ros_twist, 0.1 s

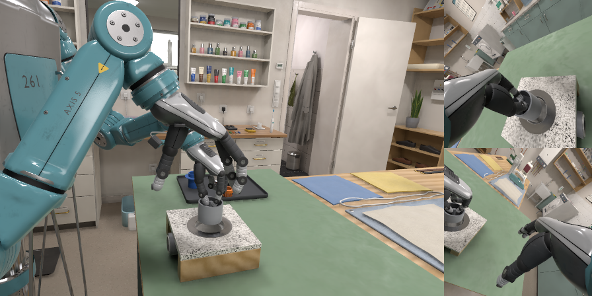R 393 -187 256, 0 0 -100, 100 0 0, 96, tips 15 -12 123, 21 106 124, 4 106 125. L 448 22 128, 2 -1 -100, -84 55 -3, 0, tips 16 -37 124, 16 -57 126, 6 -44 65. Base. Camera 350 -586 413, 18 95 -24, 98 -18 6

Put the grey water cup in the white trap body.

right_twist: {linear: {x: 0.000, y: 0.000, z: 0.000}, angular: {x: 0.00, y: 0.00, z: 0.00}}
right_gripper: {position: 0.096}
right_thumb: {thumb_x: 0.000, thumb_y: 0.000, thumb_z: 0.000}
right_index: {index_x: 0.000, index_y: 0.000, index_z: 0.000}
right_middle: {middle_x: 0.000, middle_y: 0.000, middle_z: 0.000}
left_twist: {linear: {x: 0.001, y: 0.001, z: -0.041}, angular: {x: 0.01, y: -0.09, z: 0.00}}
left_gripper: {position: 0.000}
left_thumb: {thumb_x: 0.000, thumb_y: 0.000, thumb_z: 0.000}
left_index: {index_x: 0.000, index_y: 0.000, index_z: 0.000}
left_middle: {middle_x: 0.000, middle_y: 0.000, middle_z: 0.000}
cmd_vel: {linear: {x: 0.000, y: 0.000}, angular: {z: 0.00}}
